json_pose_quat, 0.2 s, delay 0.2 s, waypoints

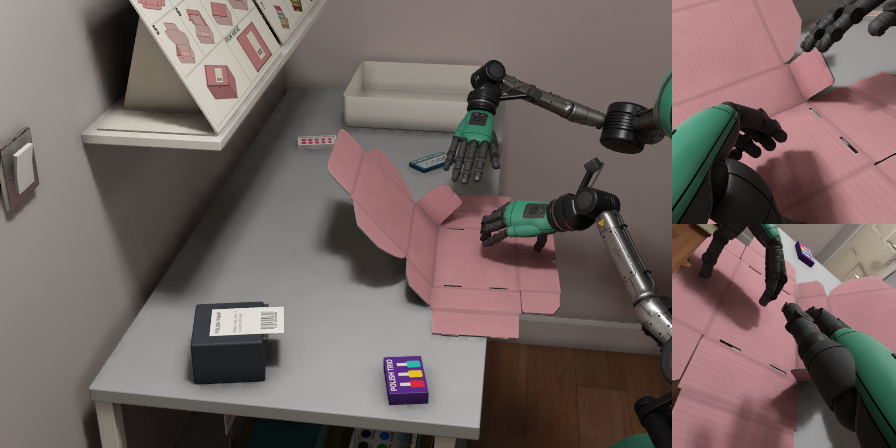R 482 -326 873, 7 18 -98, 32 93 19, 30, tips 56 104 75, 27 143 96, 5 153 102, -17 142 102, -39 121 88. L 442 -135 836, 8 -51 -86, -93 28 -25, 80, tips 15 0 124, 21 -95 125, 5 -94 126, -13 -94 121, -28 -95 107. Base. Camera 809 1493 1706, -2 -89 -45, -100 3 -2
{"right": {"position": [0.482, -0.326, 0.873], "rotation": [0.022, 0.165, 0.982, 0.094], "gripper": 0.030, "thumb": [0.056, 0.104, 0.075], "index": [0.027, 0.143, 0.096], "middle": [0.005, 0.153, 0.102], "ring": [-0.017, 0.142, 0.102], "little": [-0.039, 0.121, 0.088]}, "left": {"position": [0.442, -0.135, 0.836], "rotation": [0.117, 0.550, -0.792, 0.238], "gripper": 0.080, "thumb": [0.015, 0.000, 0.124], "index": [0.021, -0.095, 0.125], "middle": [0.005, -0.094, 0.126], "ring": [-0.013, -0.094, 0.121], "little": [-0.028, -0.095, 0.107]}, "base": [0.000, 0.000, 0.000]}

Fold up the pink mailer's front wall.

{"right": {"position": [0.484, -0.314, 0.868], "thumb": [0.056, 0.103, 0.075], "index": [0.027, 0.144, 0.096], "middle": [0.004, 0.153, 0.102], "ring": [-0.018, 0.145, 0.098], "little": [-0.040, 0.123, 0.085]}, "left": {"position": [0.414, -0.107, 0.835], "rotation": [0.047, 0.463, -0.867, 0.177], "thumb": [0.015, 0.001, 0.125], "middle": [0.004, -0.095, 0.125], "ring": [-0.012, -0.095, 0.121], "little": [-0.028, -0.096, 0.107]}}
